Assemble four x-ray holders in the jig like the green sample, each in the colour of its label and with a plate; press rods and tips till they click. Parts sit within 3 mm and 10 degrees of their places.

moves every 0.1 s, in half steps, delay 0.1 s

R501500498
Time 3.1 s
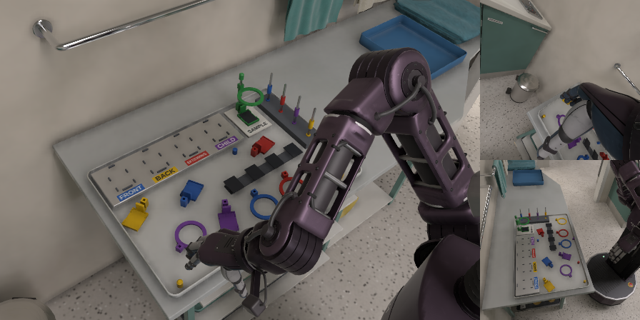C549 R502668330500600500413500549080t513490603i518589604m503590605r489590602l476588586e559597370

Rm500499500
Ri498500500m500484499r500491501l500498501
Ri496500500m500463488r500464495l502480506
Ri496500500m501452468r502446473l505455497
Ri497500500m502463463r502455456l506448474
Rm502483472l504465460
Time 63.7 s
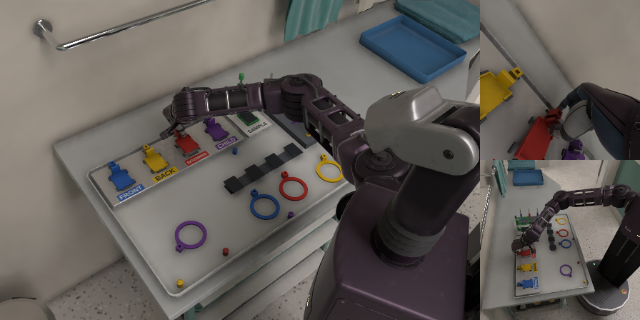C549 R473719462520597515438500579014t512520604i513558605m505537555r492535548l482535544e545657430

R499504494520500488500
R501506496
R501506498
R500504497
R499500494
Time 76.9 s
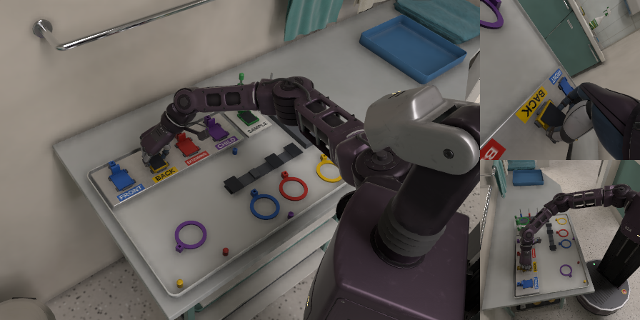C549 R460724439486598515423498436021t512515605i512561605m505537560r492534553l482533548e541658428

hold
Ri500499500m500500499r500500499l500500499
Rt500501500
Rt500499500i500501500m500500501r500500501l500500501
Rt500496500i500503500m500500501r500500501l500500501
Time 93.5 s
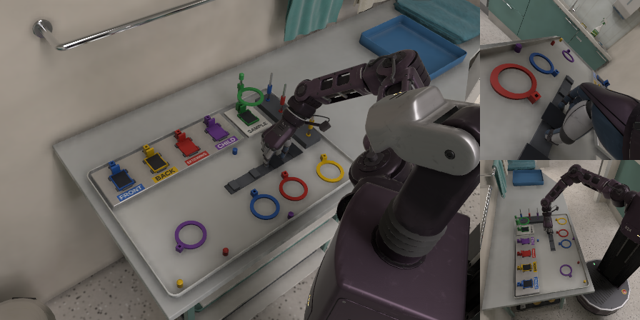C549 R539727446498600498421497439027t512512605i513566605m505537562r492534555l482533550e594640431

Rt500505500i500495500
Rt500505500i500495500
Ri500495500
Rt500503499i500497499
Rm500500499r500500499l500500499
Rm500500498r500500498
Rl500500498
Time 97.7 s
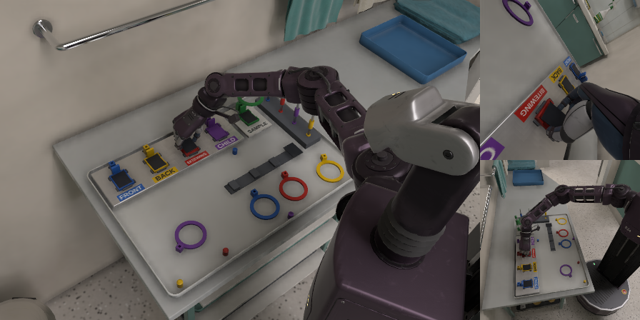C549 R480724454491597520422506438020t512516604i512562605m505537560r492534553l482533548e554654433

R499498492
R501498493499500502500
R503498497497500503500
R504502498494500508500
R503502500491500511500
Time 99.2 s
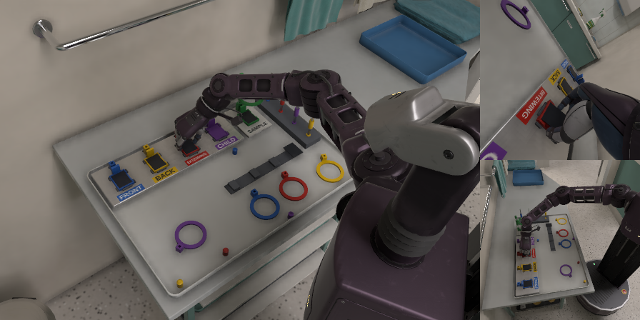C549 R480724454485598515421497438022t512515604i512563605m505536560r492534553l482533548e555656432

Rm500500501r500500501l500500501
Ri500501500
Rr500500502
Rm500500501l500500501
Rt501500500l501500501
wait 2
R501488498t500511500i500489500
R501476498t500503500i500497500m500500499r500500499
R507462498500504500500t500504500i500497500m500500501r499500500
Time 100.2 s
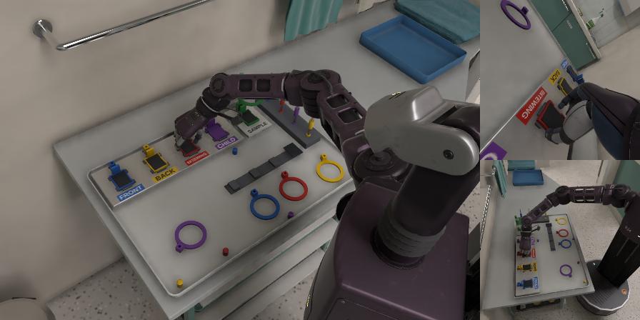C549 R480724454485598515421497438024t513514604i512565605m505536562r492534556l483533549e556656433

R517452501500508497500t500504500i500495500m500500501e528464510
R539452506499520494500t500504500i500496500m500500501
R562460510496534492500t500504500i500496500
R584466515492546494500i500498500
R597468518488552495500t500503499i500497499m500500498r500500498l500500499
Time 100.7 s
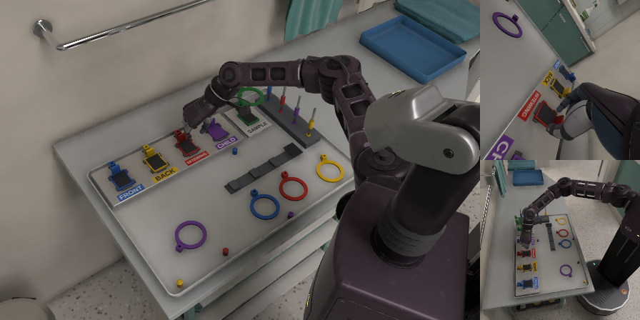C549 R485714455489598516415499447014t513521605i512558605m505536562r491534556l482533550e567647435

R603472520487554497500i500498500m500500499r501500500l500499500
R601472519487554497500i500498500m500500499r500500499l500500499
R600472521487554497500m500500501r500500501l500500501
R600470521487554500500t500501500m500500499r500500499l500500499
R601472519486554501500t500498501i500501500m500500501r500500501l500500501
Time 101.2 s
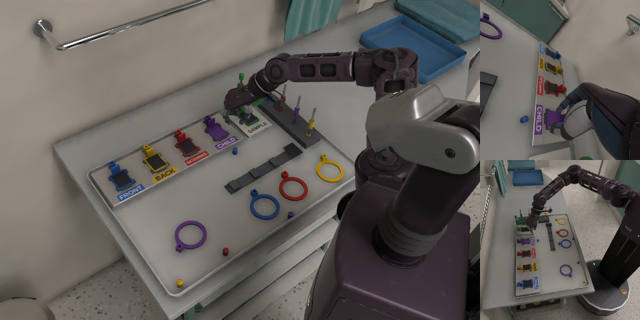C549 R514706461499600508400500497009t513524604i513555605m505536561r492534555l482533549e593639432

R601472519486556501500t500501500i500498499m500501500r500500499e579476461
R603472520487556503500t500499501i500501500m500500501r500500501e575480456
R600472521489554504500
R603474520489554504500i500501501m500500501
R600474521489554507500
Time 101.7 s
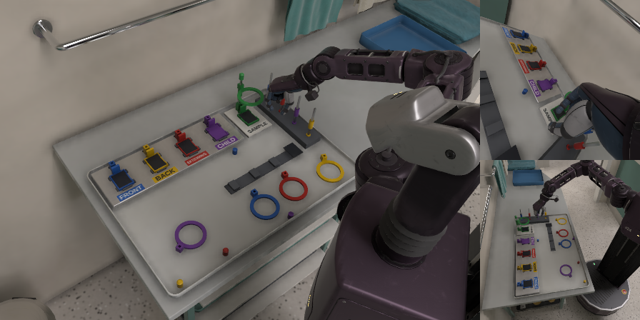C549 R541699466498600497411499546010t513523605i513555605m505536562r492534555l482533550e613632421

R592482517491550508500
R579492514492542506500
R554502511495528503500
R527508505497516500500
R509506502
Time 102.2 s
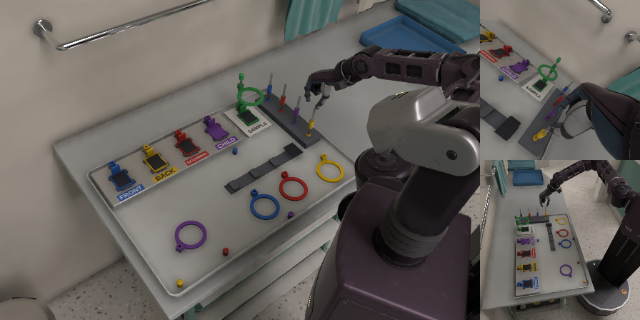C549 R563695471489599491436500577010t513523605i513556606m505536562r492534556l482533550e624627411

R501502498
hold
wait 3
R496500499
R493502499
hold
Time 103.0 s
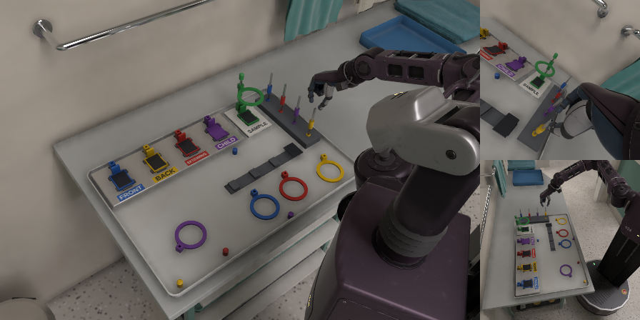C549 R565696471489599491438500579010t513523605i513556606m505536562r492534556l482533550e624626410

hold
R498498499
hold
R498502499
R500508497
R501518496502502501500
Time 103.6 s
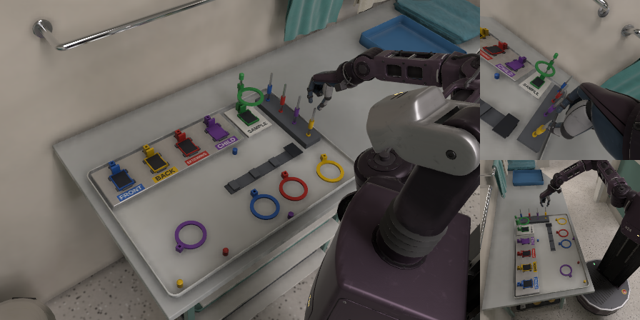C549 R564697471489599491438500579010t513523605i513556606m505536562r492534556l482533550e624626411

R501532496
R500542497
R498544499
R498536499
R497524497
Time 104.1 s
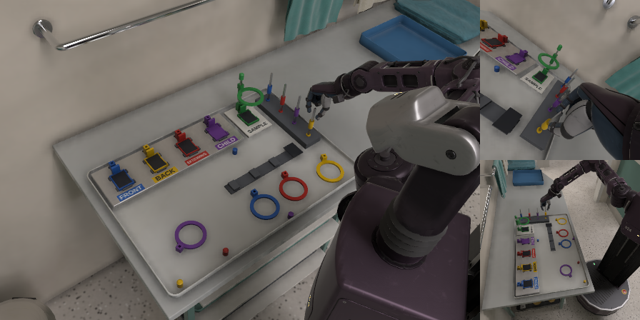C549 R565706471488599492439500579010t513523605i513556606m505536562r492534556l482533550e622628413

R497512497
hold
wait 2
Rt500506500i500494500
hold
Rt500506500i501493500
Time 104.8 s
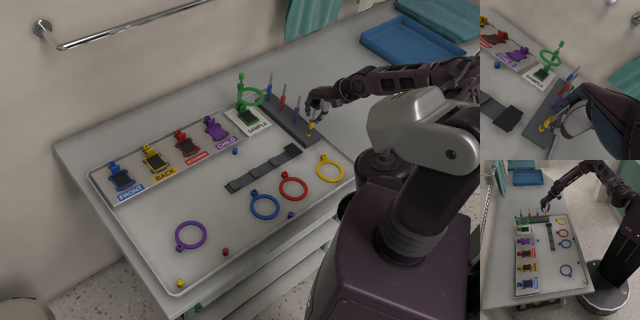C549 R565709471488599492439499579009t513524605i513555606m505536562r492534556l482533550e621629414

Rt500506500i501493500
Rt500505500i501494500
Rt500506499i501493499
Rt500504499i501496499
Rt500504498i501495498m500500499r500500499l501500499
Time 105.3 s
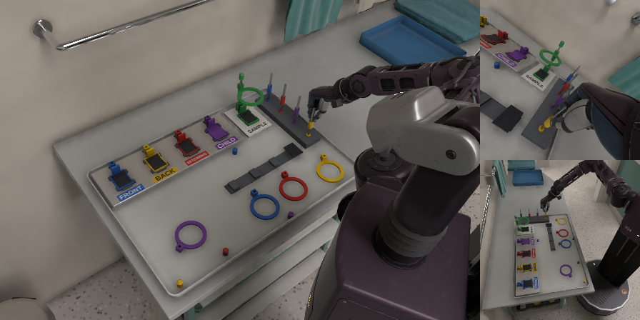C549 R565709471488599492439499579000t513531605i514546606m505537562r492534556l482533550e621629414

Rm500500498r500500498
Rl500500498
Ri500496499m500500498r500500498
R497494497
R497484497e508506494
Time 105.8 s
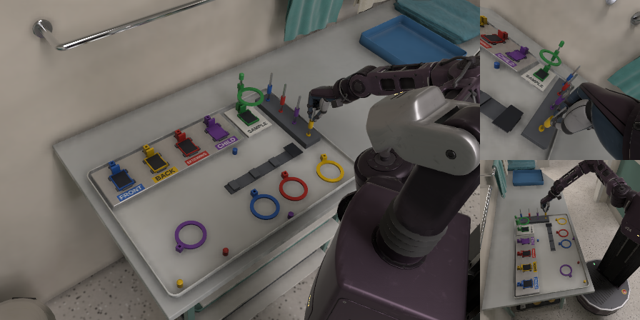C549 R565709471488599492439499579000t512531604i514546606m505537560r492534554l482533548e621629414

R497468497e513500487
R497452497
R484446494
R462450489
R432464485
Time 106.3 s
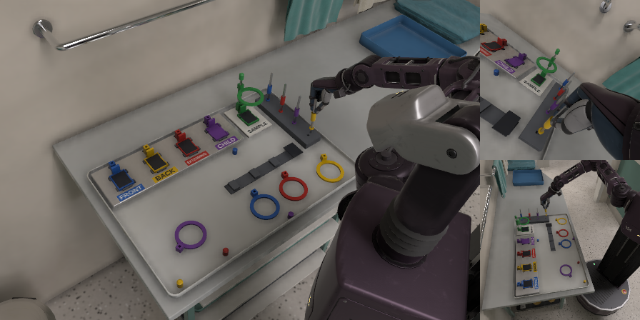C549 R564700471488599492439499579000t512531604i514546606m505537560r492534553l482533548e624627411

R406480482
R389492478
R383496475
R383498475500500500500
R381498474
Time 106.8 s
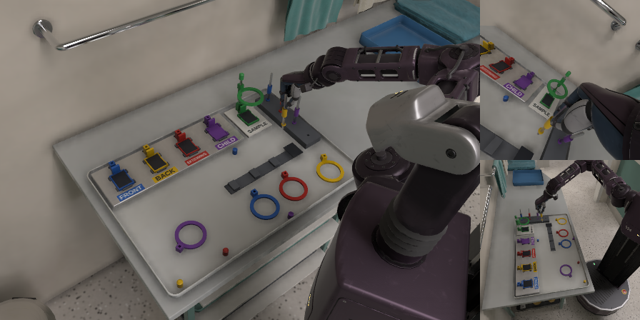C549 R541694466489599492439500579000t512531604i514546606m505537560r492534553l482533548e614627420

R383498475
R383496475
R383496475
R383498475t502504499m500500499r500501499
R383498475
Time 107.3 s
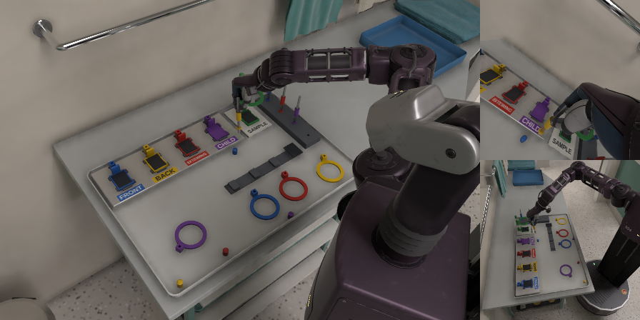C549 R510694460489599491439500579000t512531604i514546606m505537560r492534553l482533548e594637431

R381496474
R384496474e395524511
R384496474e391518503
R384494477e389522493
R385498475500504500500e386522484
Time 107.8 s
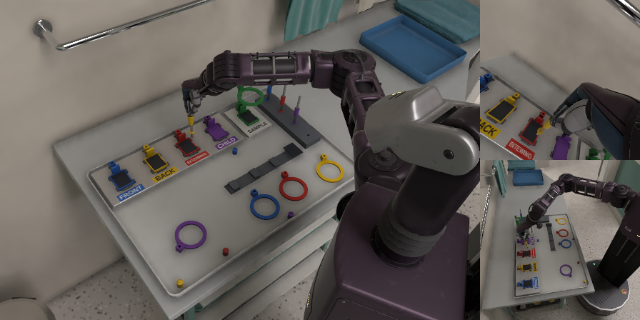C549 R479693454489599491439500579000t514531604i514546606m505537559r492535552l482533548e566645435

R396504478500508500500e394514477
R412508481502514501500
R439514489502514501500
R470518493502508501500t500504499
R491514498502504501500
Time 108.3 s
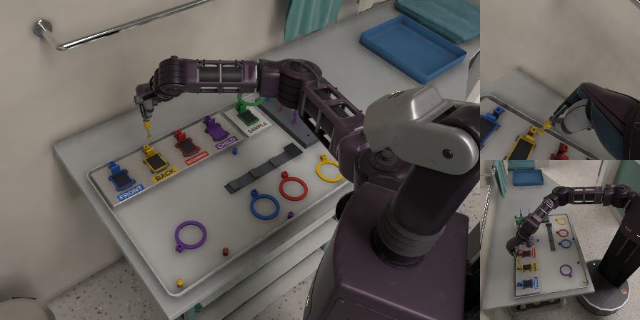C549 R454695449489599492445501584000t514531604i514546606m505537559r492535552l482533548e540649430

hold
R501500498
hold
hold
hold
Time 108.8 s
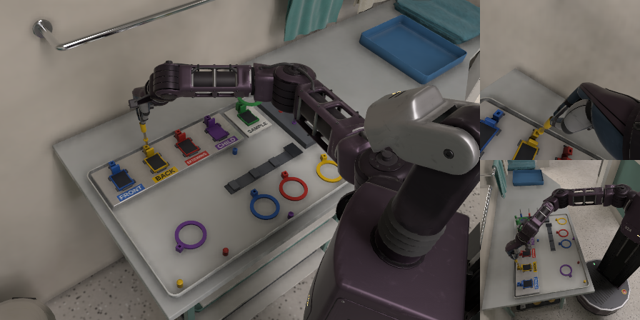C549 R452697449488599492447500585000t513531604i514546606m505537559r492535552l482533548e538650429

hold
R505496497
hold
hold
hold
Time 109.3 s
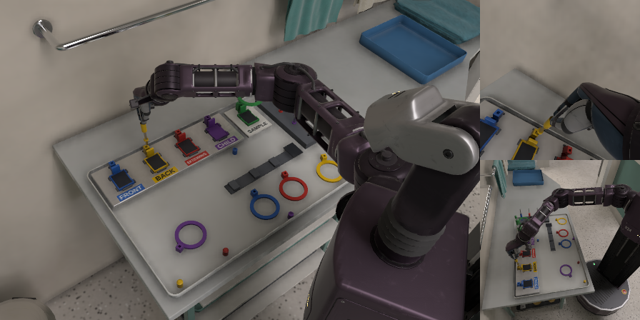C549 R453697449488599492447500585000t513531604i514546606m505537559r492535552l482533548e539650429

R497500500500492500500
R494502501500486500500
R494506501500488500500
R496510499500490500500
hold
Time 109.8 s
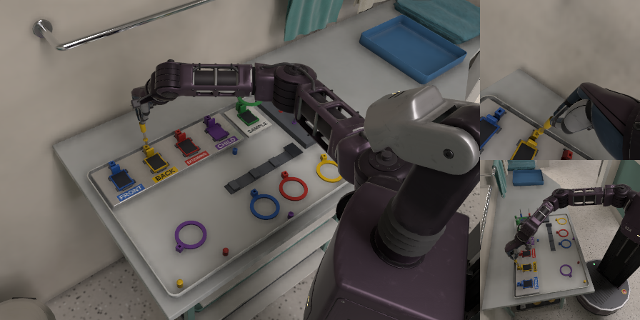C549 R452698450489599491441500581000t513531604i514546606m505537559r492535552l482533548e539651429

hold
hold
hold
hold
R503500497503500500500
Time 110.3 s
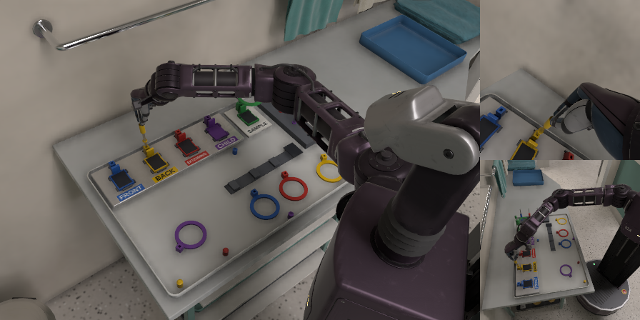C549 R451699450489599491439500579000t513531604i514546606m505537559r492535552l482533548e539651429

hold
hold
R500500497
R500502497
R501506498
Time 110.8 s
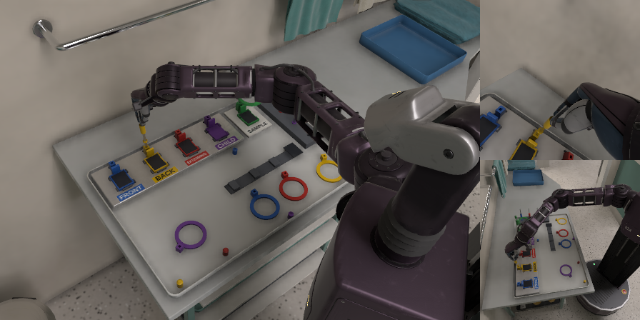C549 R452699450489599492439500579000t513531604i514546606m505537559r492535552l482533548e539651429

R501506498
R501508498
Rt499503499i501495498
hold
hold
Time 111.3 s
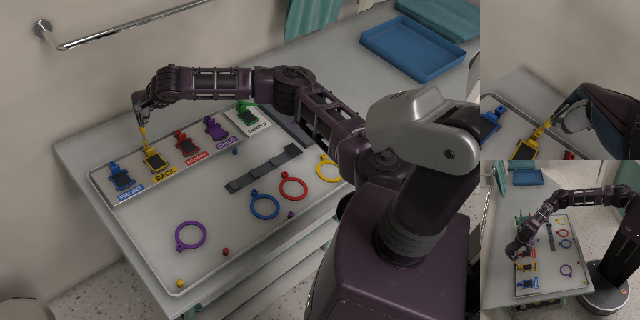C549 R452700450489599492439499579000t513532604i514546606m505537559r492535552l482533548e539652428

hold
R501492496
R501482496
R500474497
R501474498
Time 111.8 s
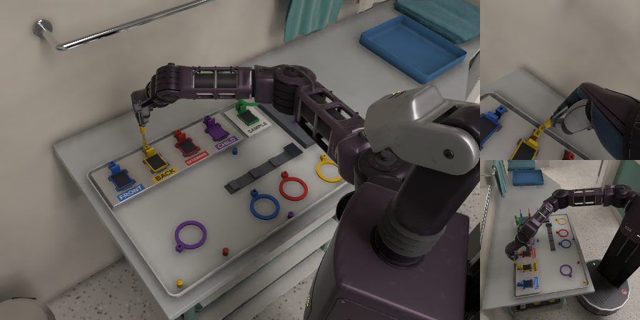C549 R452699450489599492439500579000t512531604i514545606m505537559r492535552l482533548e539651429

R500482497
hold
hold
hold
R505500497500510500500t501504499
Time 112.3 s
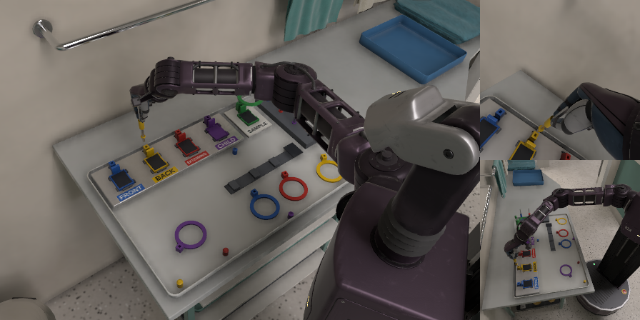C549 R451696450489599492439500579000t512531604i514545606m505537559r492535552l482533548e539650429

R508502496499520502500
R507506495499520502500
R505512497500514500500
R504514495500508500500
R503512497
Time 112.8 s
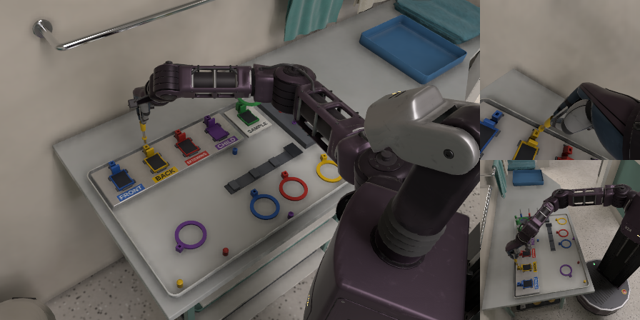C549 R453697449488599493449500586000t512531604i514545606m505537559r492535552l482533548e538651429

R501506498
hold
hold
hold
hold
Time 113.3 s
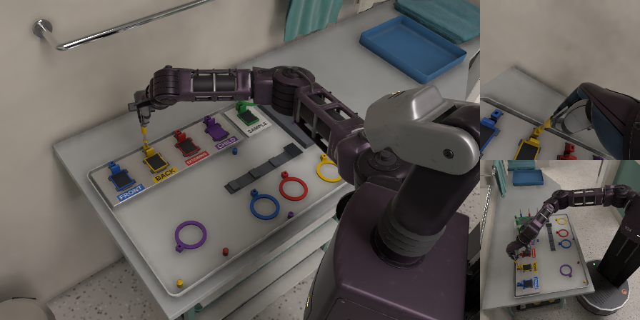C549 R453699449487599493451500587000t512531604i514545606m505537559r492535552l482533548e538652428

R501498496501498498500
hold
R500500497500496500500
hold
R501500498500498500500
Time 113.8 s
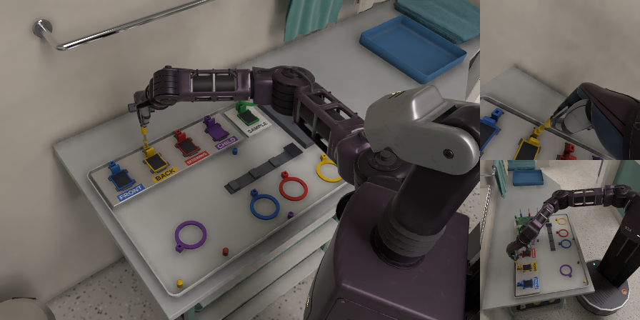C549 R453700449488599493449500586000t512531604i514545606m505537559r492535552l482533548e538652428

R503502497
R503506497
R501506498
R500506497
hold
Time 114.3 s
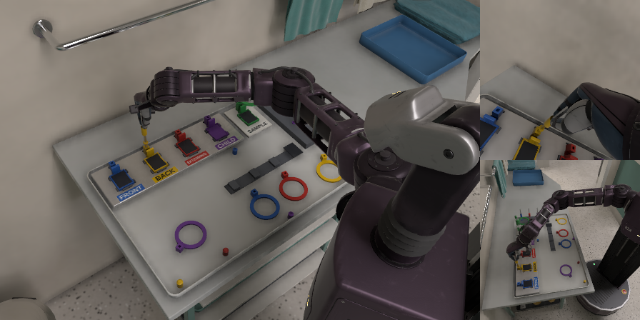C549 R453701449488599493448500586000t512531604i514545606m505537559r492535552l482533548e538653428

Rt502504499i501496499
hold
hold
R503502497
R502504494
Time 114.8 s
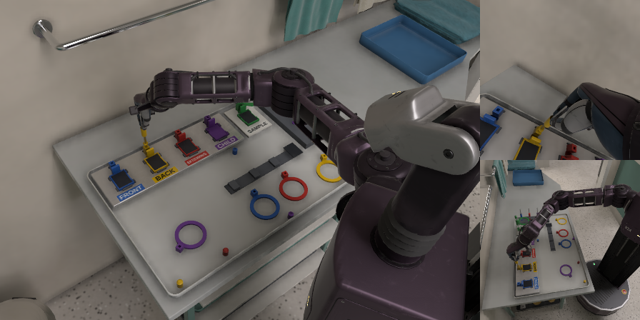C549 R453701449488599493448500586000t513531605i514545606m505537559r492535552l482533548e538653428

R504510493
R502514494
R501516496e500500500
R500516497
R503518497
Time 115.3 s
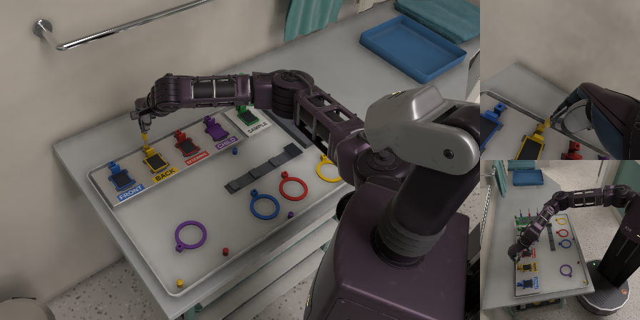C549 R453704448488599493448500586000t514531605i514545606m505537559r492535552l482533548e538654428

R503526497
R501530498
R501532498t499505499
hold
hold
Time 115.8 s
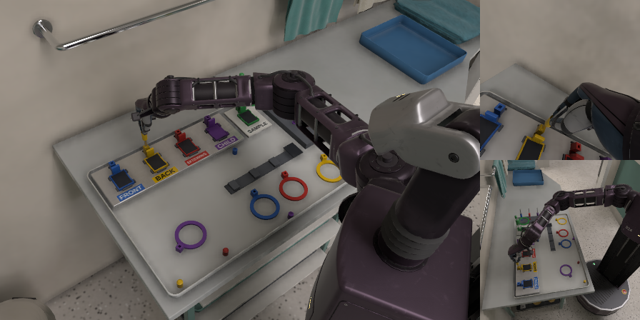C549 R453705448486599493448499586000t514531605i515544605m505537559r492535552l482533548e538654428

R500526497
R500522497
R500512497
R501504498
R500498497
R501494496
